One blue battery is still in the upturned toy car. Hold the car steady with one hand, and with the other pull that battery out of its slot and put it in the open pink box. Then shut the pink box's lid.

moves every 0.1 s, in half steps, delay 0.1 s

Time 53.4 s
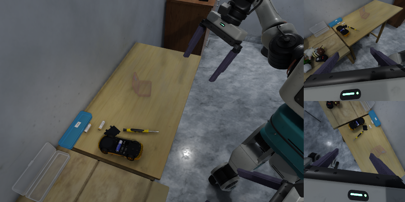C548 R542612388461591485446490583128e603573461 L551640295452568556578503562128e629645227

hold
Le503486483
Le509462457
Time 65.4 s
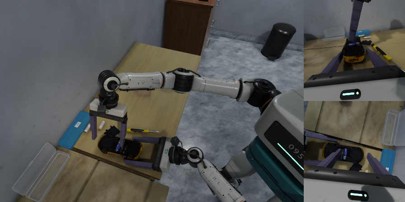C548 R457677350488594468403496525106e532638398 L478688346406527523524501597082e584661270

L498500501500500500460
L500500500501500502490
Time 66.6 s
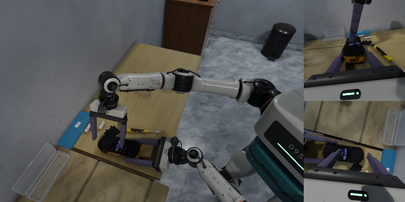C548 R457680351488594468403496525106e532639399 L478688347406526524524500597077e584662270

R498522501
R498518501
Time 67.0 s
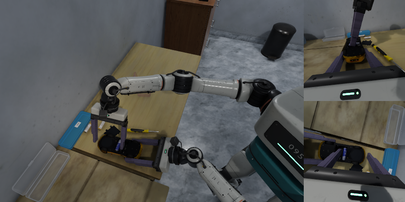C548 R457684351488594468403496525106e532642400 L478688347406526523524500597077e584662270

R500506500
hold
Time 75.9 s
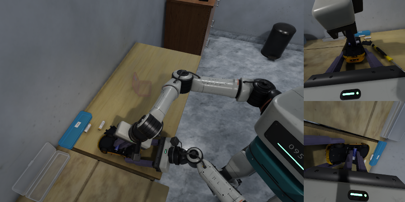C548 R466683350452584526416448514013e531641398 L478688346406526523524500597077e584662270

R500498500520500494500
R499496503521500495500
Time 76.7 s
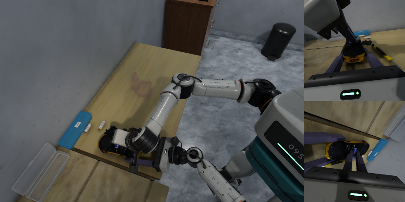C548 R467680352456580541413450504013e531634390 L478688347406526524525500597077e584662270

R500470500e502470496
R500476500e502478496
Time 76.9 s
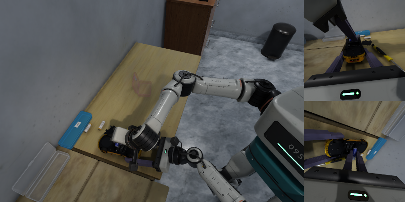C548 R467675352456580541413451504013e531631390 L478688347406526524524500597077e584662270

hold
R500496500
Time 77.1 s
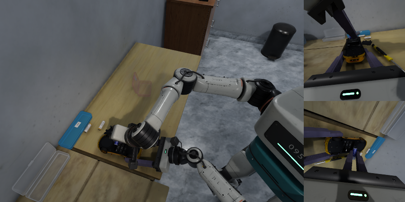C548 R467674352456580541413451504013e532629390 L478688347406526523524500597077e584662270

hold
hold
R506486520497500499500e505480525 L500500500500500500532
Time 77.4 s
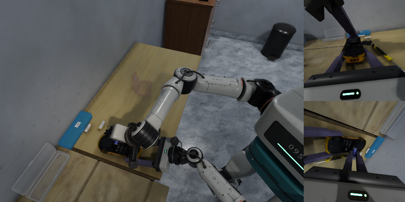C548 R467674352456580541413451504013e532629390 L478688347406526523524500597077e584662270

R512474543493498497500e511470555
R517466556492496496500
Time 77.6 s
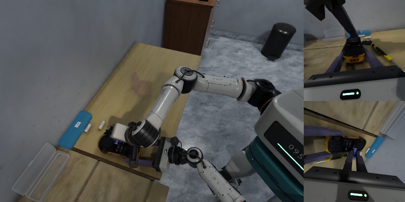C548 R468671355456580540413451504013e533626396 L478688347406526523524500597077e584662270

R520464564492496496500
R521466573489496495500
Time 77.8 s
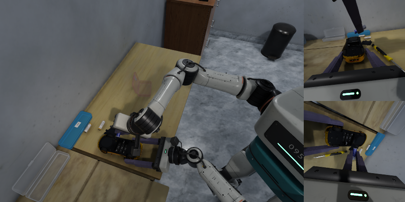C548 R470668362457582537412452504013e535625405 L478688347406526523524500597108e584662270

R522472582488496494500
R525484589488496494500 L506498498
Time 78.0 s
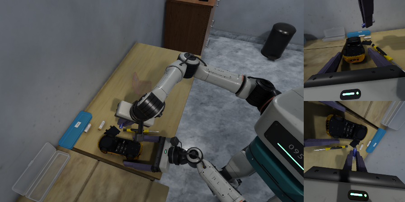C548 R472664370457585532411454504013e538625415 L478688347406526524524500597109e584662270

R529492594487494495500 L515496494
R529498599485494493500 L527492493
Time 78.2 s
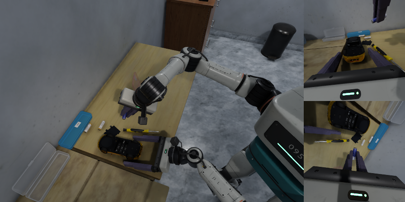C548 R475663380458587527410456505013e543627426 L479688346406526523524500597109e584662268

R530502601487494492500 L535488491
R529502599487494495500 L544484489
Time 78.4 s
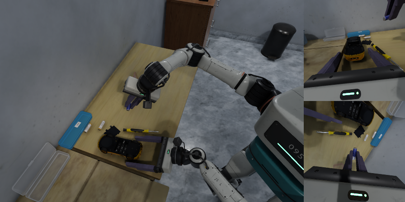C548 R478662392460589521409458505013e550629436 L482687346406526524525500597109e585662265

R529502599487494495500 L548480489
R530502601485494493500 L550474488
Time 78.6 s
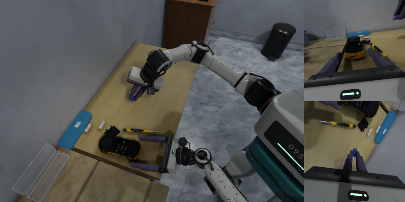C548 R481663403461591515408460505013e557633444 L487685344406526524524500597109e585661261

R530502596488494494500 L550468485
R528504590489496495500 L549466486
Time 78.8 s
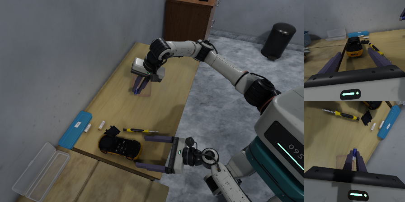C548 R485663414463593509407463504013e564636450 L493682343406526524525500597109e586660257

R523506583492498496500 L544468489
R520510571495498496500 L532476493
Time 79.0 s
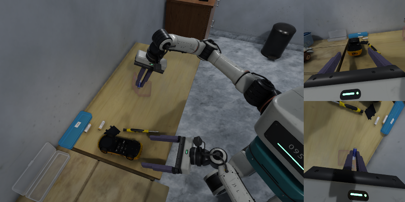C548 R488663424465593504407465504013e570638453 L499678341406526524525500597109e587658254

R518514561496498498500 L520484494
R514516551
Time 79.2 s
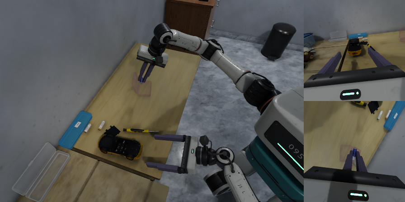C548 R490665433466594502406466504013e574639455 L502675340406526524525500597109e587658253

R511514541 L502498499
R507508527
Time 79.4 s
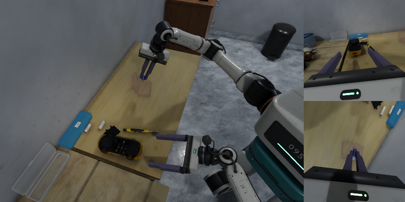C548 R491666437466594501406466504013e577641457 L502675340406526523524500597109e587657252

R504504517
R503504508
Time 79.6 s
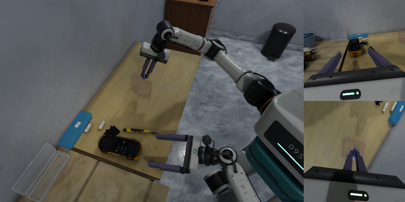C548 R492667439466594501406466504013e578641457 L502675340406526523524500597109e587657252

hold
R500500500
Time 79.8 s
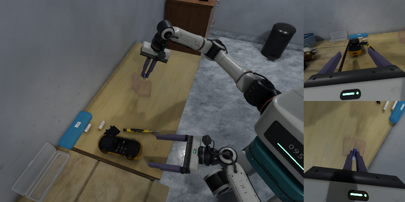C548 R492668440466594502406466504013e578641457 L502675340406526523524500597109e587657252

hold
hold
R500522500499500496500
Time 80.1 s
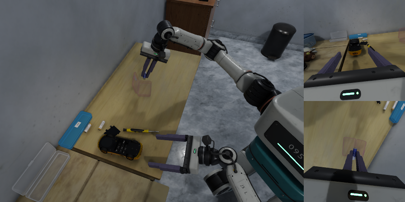C548 R492668440466594502406466504013e578641457 L502675340406526523524500597109e587657252

R499548503500500493500
R499562503499500491500
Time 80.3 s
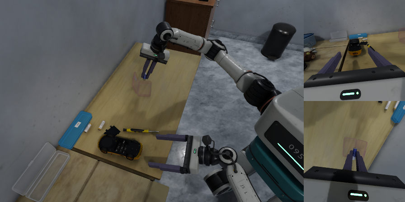C548 R492674440470595502405470504013e578641457 L502675340406526523524500597109e587657252

R499564503499500491500
R499562503500500493500
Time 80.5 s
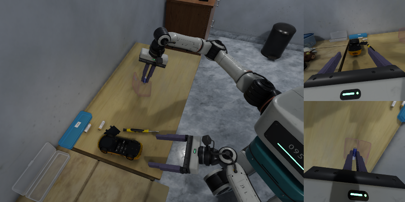C548 R492680440472596501404472504013e579641457 L502675340406526523524500597109e587657252

R500556500500500493500
R500542500498500494500
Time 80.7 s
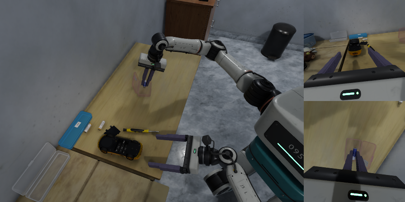C548 R492686440475597501403475504013e579641458 L502675340406526523524500597109e587657252

R500530500499500496500
R500520500
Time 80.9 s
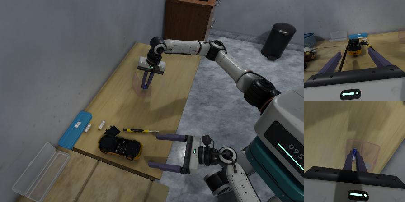C548 R492690440477597501403477504013e578641457 L502675340406526523524500597109e587657252

R500510500
R500504500
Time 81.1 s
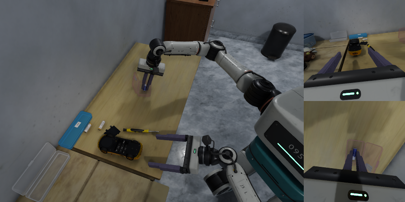C548 R492691440477597501403477504013e579641457 L502675340406526523524500597109e587657252

R500502500499500498510
R500500500499500498508
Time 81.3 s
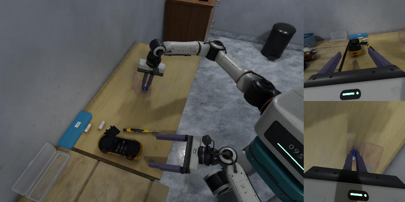C548 R492692440477597501403477504013e578641457 L502675340406526523524500597109e587657252

hold
hold
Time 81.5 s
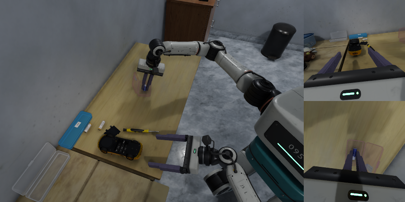C548 R492691440478597501403478504020e578641457 L502675340406526523524500597109e587657252

hold
hold
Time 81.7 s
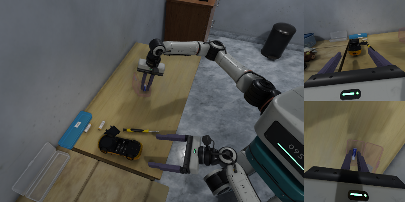C548 R492691440478597501403478504021e578641457 L502675340406526523524500597109e587657252

hold
hold
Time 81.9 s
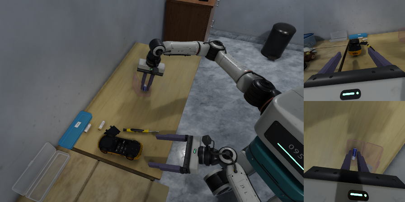C548 R492691440478597501403478504021e578641457 L502675340406526523524500597109e587657252

R500486500501500502500
R500470500
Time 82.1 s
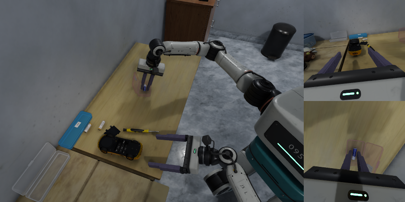C548 R492690440477597501403477504021e578641457 L502675340406526523524500597109e587657252

R496454501499500503500
R488444501501500504479
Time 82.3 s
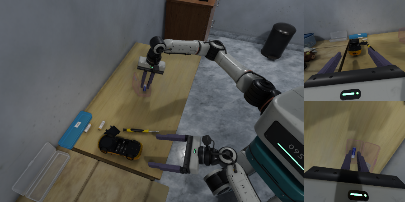C548 R491685440476597501403476504021e578641457 L502675340406526523524500597109e587657252

R480436499501500504500
R471432500502500506500
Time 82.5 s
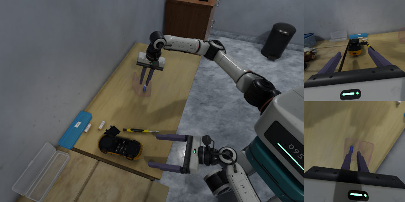C548 R489678440474597501403474504011e575640456 L502675340406526523524500597109e587657252

R461440503502500506500
R453452503502500506500
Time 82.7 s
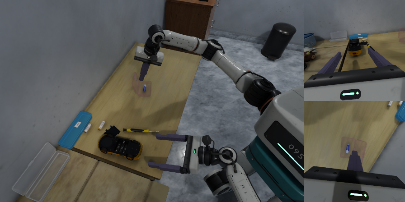C548 R485671441472596501404472504000e571639454 L502675340406526523524500597109e587657252

R448472502501500504500
R449488504
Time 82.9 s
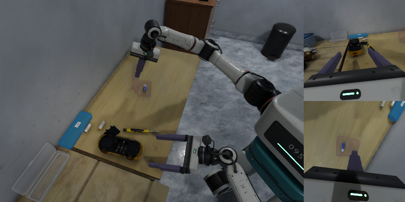C548 R479668441471596501405470504000e566637451 L502675340406526523524500597109e587657252

R456500503499500503500e474484479
R465504502
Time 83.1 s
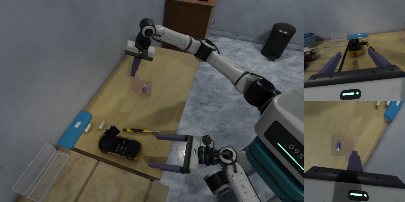C548 R474668441470596501405470504000e562635448 L502675340406526523524500597109e587657253

R477504501
R488508501 L500500500
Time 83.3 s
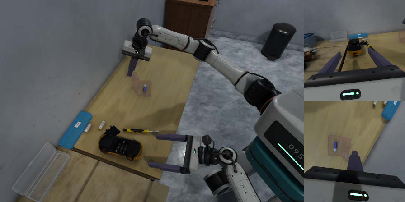C548 R472668441470595501405470504000e560634447 L502675340406526523524500597109e587657252

R496504501
R498500501501500502500
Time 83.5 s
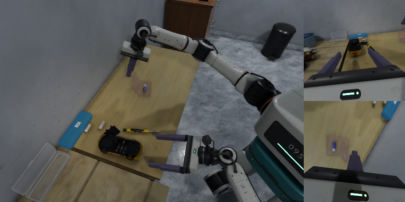C548 R471668441470595501405470504000e560634446 L502675340406526523524500597109e587657252

R500500500
hold
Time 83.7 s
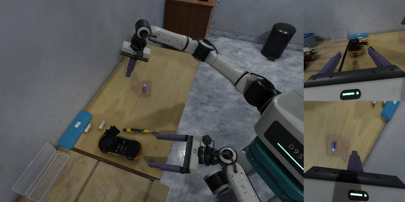C548 R471668441469595501405469504000e561634447 L502675340406526523524500597109e587657252

hold
R503508501
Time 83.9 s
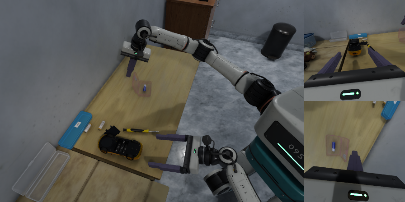C548 R471668441469595501405469504000e561635447 L502675340406526523524500597109e587657252

R507514500
R514520500
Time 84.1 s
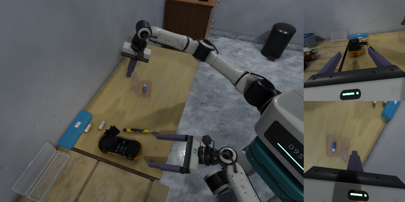C548 R472670441469595501405469504000e562635448 L502675340406526523524500597109e587657252

R523522499
R528522498
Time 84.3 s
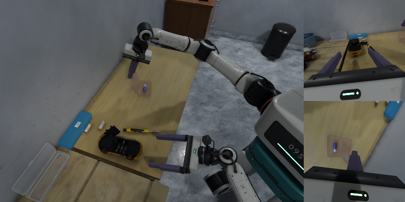C548 R474672441469595502405469504000e564637450 L502675340406526523524500597109e587657252

R528520498
R523518499
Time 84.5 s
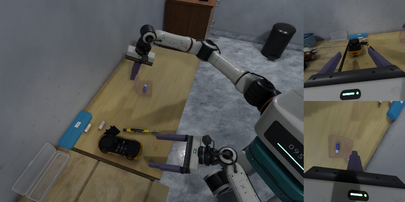C548 R478675441469595502405469504000e567638452 L502675340406526523524500597109e587657252

R519514499
hold
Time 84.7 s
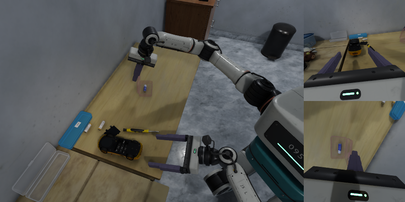C548 R479676441469595502405469504000e570639453 L502675340406526523524500597109e587657252

R503502501
hold
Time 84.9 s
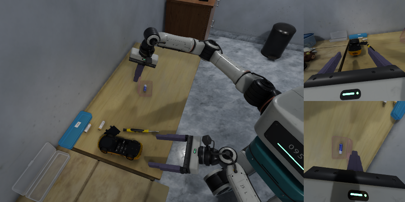C548 R480677441469595501405469504000e570639453 L502675340406526523524500597109e587657252

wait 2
R506494498
R516488499
